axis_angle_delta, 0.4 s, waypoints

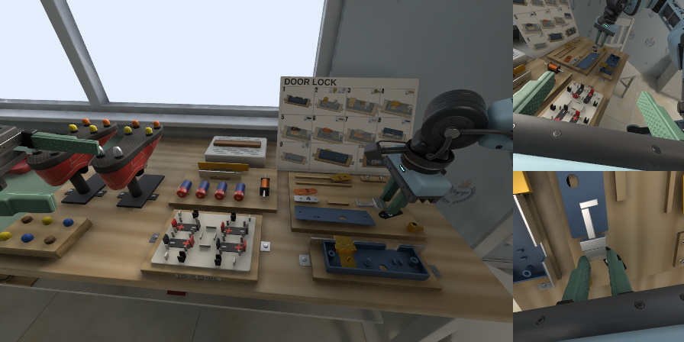R 489 -378 78, 14 -4 -99, 96 -23 15, 23. L 495 168 250, 1 -96 -26, -100 -1 1, 110. Base. Camera 242 -19 398, 79 -18 -59, -22 -98 0

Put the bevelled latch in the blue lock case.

right position: -2.7 1.4 -0.1; rotation: -0.07 0.13 0.99 39.9; gripper: 0.0
left position: 0.0 0.0 0.0
base: 0.0 0.0 0.0
